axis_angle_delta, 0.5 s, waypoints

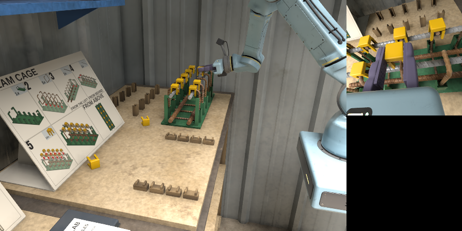R 560 -274 187, 98 1 -21, 0 -100 -4, 25. Base. Camera 376 880 468, 24 -89 -39, -97 -26 0

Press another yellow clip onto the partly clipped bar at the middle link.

position: -0.2 0.1 -2.8; rotation: 0.98 -0.16 -0.09 0.9; gripper: 0.0
base: 0.0 0.0 0.0
